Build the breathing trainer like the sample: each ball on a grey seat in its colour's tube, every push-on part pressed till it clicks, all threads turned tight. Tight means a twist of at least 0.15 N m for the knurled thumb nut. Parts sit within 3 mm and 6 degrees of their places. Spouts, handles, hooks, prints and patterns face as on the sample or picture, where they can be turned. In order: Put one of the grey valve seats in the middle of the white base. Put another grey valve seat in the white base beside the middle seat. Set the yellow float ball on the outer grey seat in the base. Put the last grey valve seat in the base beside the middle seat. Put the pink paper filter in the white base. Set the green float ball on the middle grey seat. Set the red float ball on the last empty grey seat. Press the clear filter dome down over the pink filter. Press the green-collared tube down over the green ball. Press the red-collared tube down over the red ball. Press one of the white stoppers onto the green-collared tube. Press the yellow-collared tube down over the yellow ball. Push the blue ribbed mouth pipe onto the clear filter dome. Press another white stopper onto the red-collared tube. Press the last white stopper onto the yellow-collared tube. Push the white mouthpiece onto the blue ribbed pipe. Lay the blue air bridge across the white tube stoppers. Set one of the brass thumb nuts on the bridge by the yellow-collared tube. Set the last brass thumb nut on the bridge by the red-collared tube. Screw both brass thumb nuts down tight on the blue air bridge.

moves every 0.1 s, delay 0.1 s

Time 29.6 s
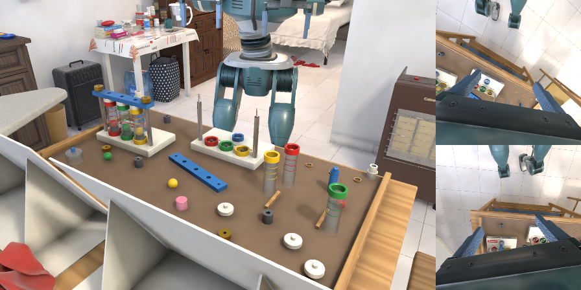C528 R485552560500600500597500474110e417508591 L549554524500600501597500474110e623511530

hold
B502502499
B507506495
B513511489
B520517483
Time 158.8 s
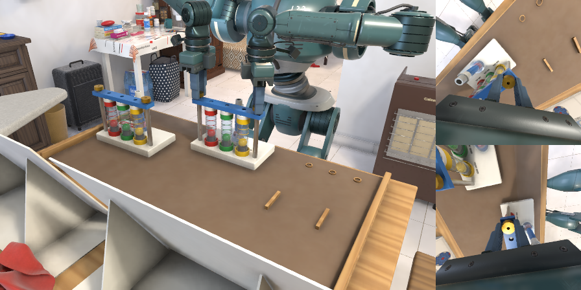C528 R487585484501600500549500587024e447509544 L525587459500600501506501400025e598533439

hold
L501499500
hold
L500500500500497499500
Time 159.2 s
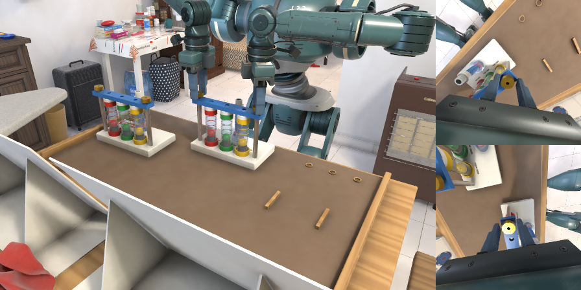C528 R486585484501600499549500587035e446509544 L525586459500600501507501400035e598533439

L500500500500479499500
L500500500500459500500
L499500500500450500500
R501500500500496500500 L500500500500448500500
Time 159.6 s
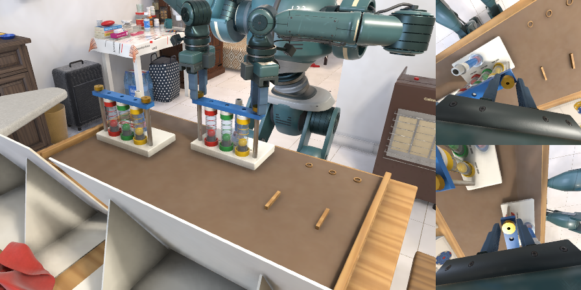C528 R486585484501600499549500587035e446509544 L525586459501600501537500407035e598533439

R500500500501478500500 L500500500499448500500e501493501
R500500500501459501500 L500500500499448500500
R500501500500451501500 L499500501500449500500
R500500500500449500500 L500500500500449500500
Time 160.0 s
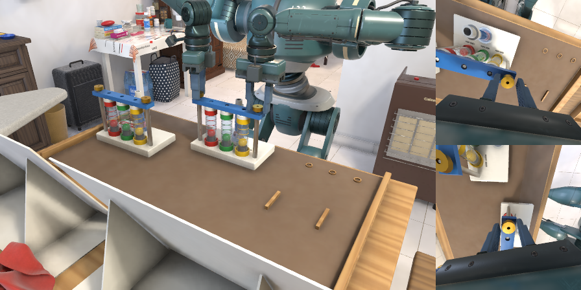C528 R487585484500600500519500598035e445511544 L525586459501600500592499460035e598531440

R500500500500448500500 L500499500500448500500e501493501
R500500500500448500500 L500499500500448501500
R500500500500448500500 L500500500500448501500
R500500500500449500500e498507499 L500501500500448500500
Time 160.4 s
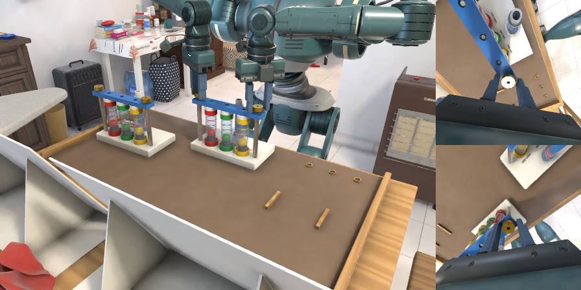C528 R487585484500600500444501583035e443516543 L525586459500600500593499536035e598528440

R500500500500449501500 L500500500500449500500
R500500500500449501500 L500499500500449500500e500492502
R500500500500448500500 L500500500500448500500
R500500500501448500500 L500500500500448500500
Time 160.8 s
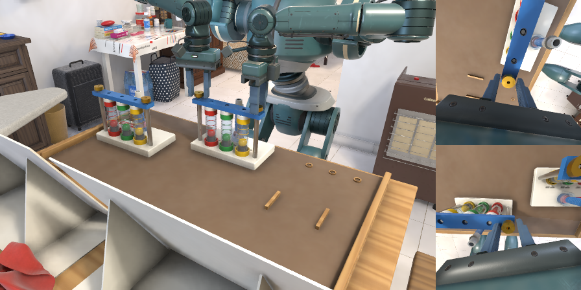C528 R487585484500600499402500521035e442520543 L525586459501600500541499591035e598526440

R500500500501449500500 L500500500500449500500e500492502
R500500500500449500500 L500499500500449500500
R500500500500448500500e499505499 L500499500500448500500
R500500500500448501500 L500500500500448500500
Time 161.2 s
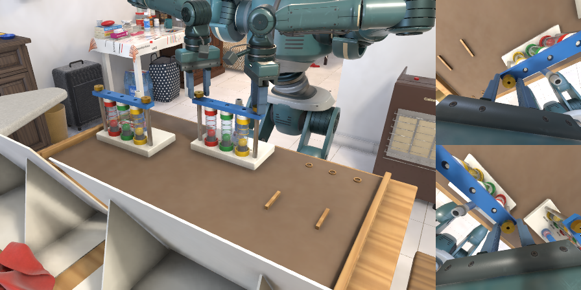C528 R487585484501600500416500446035e441523543 L525586459501600501466500594035e598523441

R501500500500449500500 L500500500500448500500
R500500500500449500500 L500500500500452500465
R499500500500448500500 L500500500500470500500e499492503
R500500500500448500500 L500500500
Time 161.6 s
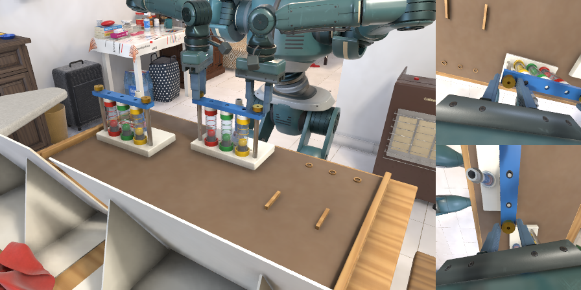C528 R487585484500600499478500403035e440526543 L525586459501600501410500544034e598520442

R500500500500449500500e500503499
R500500500500449501500 L501500500500500500500
R500500500500448501500
R500500500501452500500
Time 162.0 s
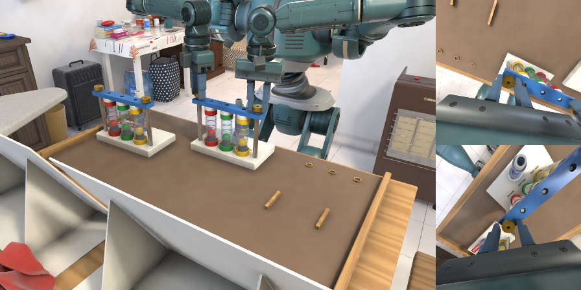C528 R486585484501600499544499410035e439528542 L525586459500600501407500536025e598519443

R501500500501470500500
R501500500
hold
R500500500500500500465
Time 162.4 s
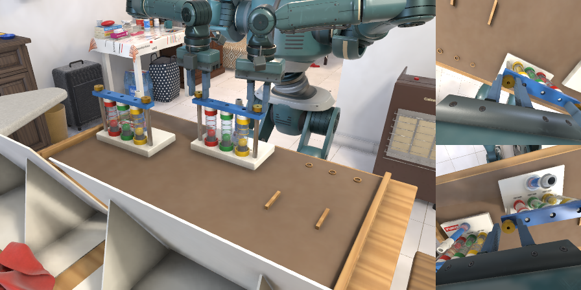C528 R487585484500600500585500447035e439530542 L525586459500600501406500535025e598519443

hold
hold
hold
hold
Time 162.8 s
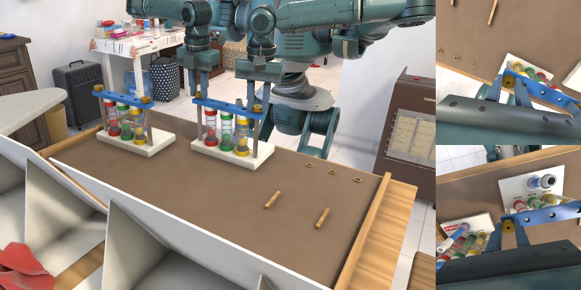C528 R487585484500600500585500448024e439530542 L525586459500600501406500535025e598519443

hold
R500500500500522500500
R500500500499544500500e501492502
R500500500499552500500
R500500500500552500500
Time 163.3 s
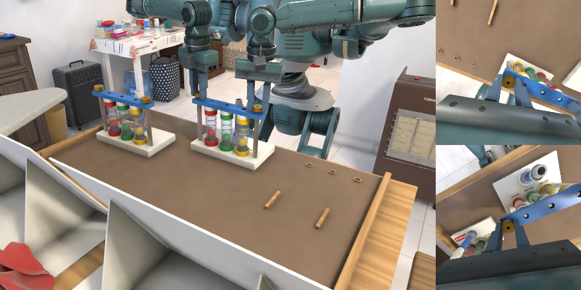C528 R487585484500600500564500423024e439529542 L525586459500600501406500535025e598519443

R500500500500552500500
R500499500499552500500 L501500500500504500500
R500499500499552500500e501491502 L501500500500522500500
R500499500499553500500 L501500500499541500500
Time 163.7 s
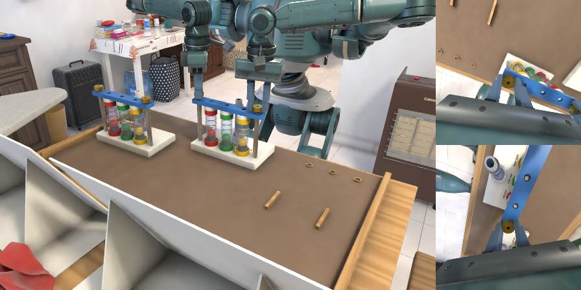C528 R487585484500600500491500400024e440527542 L525586459500600501407500537025e598519443

R500499500499553500500 L501500500499551500500
R500499500499552500500 L501500500500553500500
R500499500499552500500e502491502 L501500500500553499500
R500499500499552500500 L501500500500553499500
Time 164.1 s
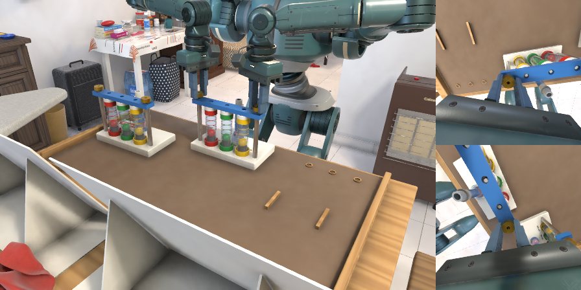C528 R487585484500600500423501436024e440524543 L525586459500600500452500588025e598523441

R500499500499552500500 L501500500500553500500
R500499500499552500500e503490501 L501500500500552500500e501504499
R500499500499553500500 L501500500500552500500
R499499500499553500500 L501500500500553500500
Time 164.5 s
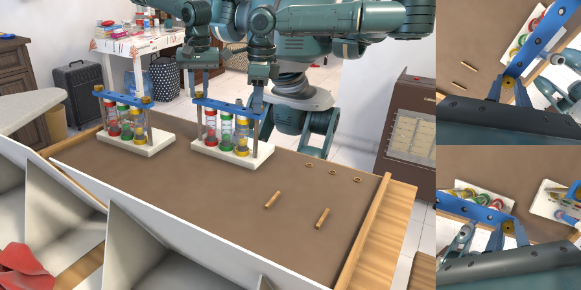C528 R487585484501600500400501509024e442520543 L525586459500600501528499596025e598526441

R499499500499552500500 L501500499500553500500
R499499500500552500500e504490501 L501500499499552500500
R499499500500552500500 L501500499499552500500
R499499500499552500500 L501500499499553500500e498503500
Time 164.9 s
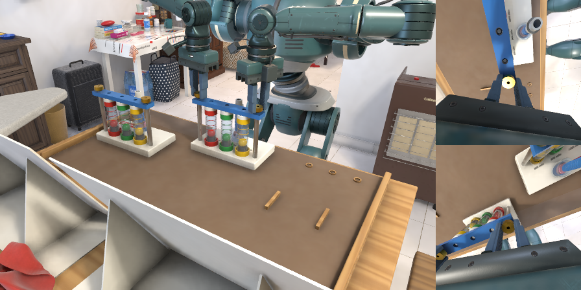C528 R487585484501600500436501577024e443517543 L525586459500600501588500548025e598529440

R499499500500553500500 L501499499499552500500
R499499500500553500500 L501499499499552500500
R499499500499552500500e507486501 L501499499500553500500
R499499500500549500500 L501499499500553500500
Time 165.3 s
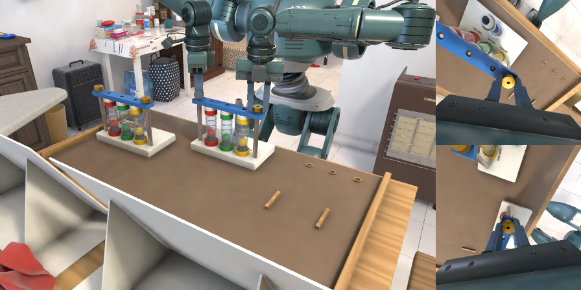C528 R487585484501600500510500599024e445513544 L525586459500600501596500472025e598531440

R499499500500531500500 L501499499499552500500e499502500
L501499499499552500500
L501499499500552500500
L501499499500549500500
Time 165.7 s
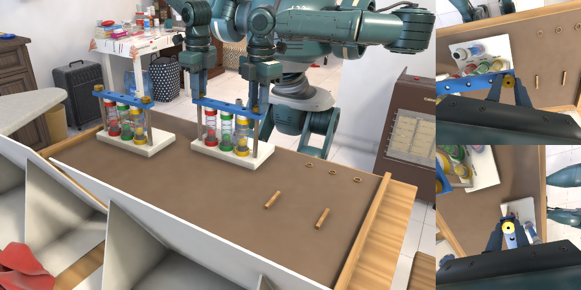C528 R487585484501600500554500584024e447509544 L525586459500600501548500412025e598533439

L501499499500531500500
hold
hold
L501499499500500500500
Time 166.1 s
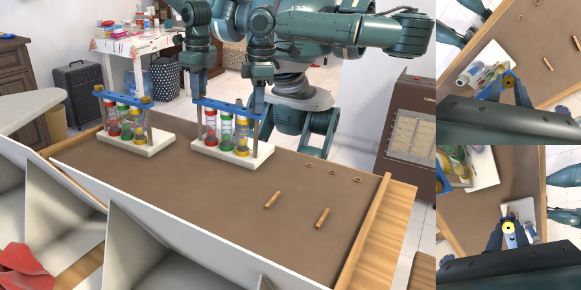C528 R487585484501600500554500584024e447509544 L525586459500600501503501400025e598534439

R499499500500500501511 L501499499500500500510
hold
hold
hold
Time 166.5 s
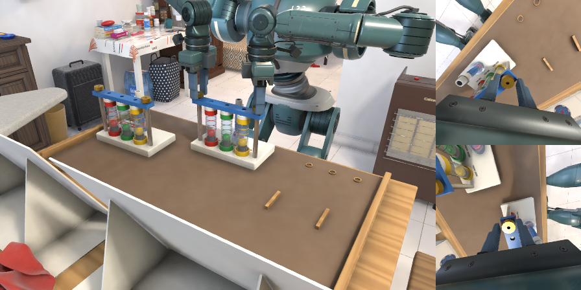C528 R487585484500600500554500584035e447509544 L525586458500600501503501400035e598534439

L499500501500497500500
L500500501500478500500e499495501
L500500500500459500500
L500500500500450500500
